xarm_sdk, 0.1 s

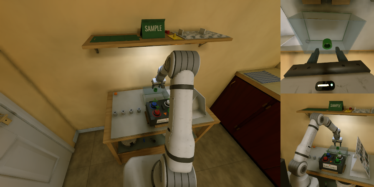R 704 -79 177, 35 6 -93, -17 99 -1, 56. Base. Camera 6 142 750, 73 -7 -68, -10 -100 0
arm.set_servo_cartesian([704.2, -79.1, 177.3, -179.6, 20.8, -170.1])
arm.set_gripper_position(430)
base.move(0.0, 0.0, 0.0)

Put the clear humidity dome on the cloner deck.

arm.set_servo_cartesian([704.2, -79.8, 177.3, -179.8, 20.7, -170.0])
base.move(0.1, 0.0, 0.0)
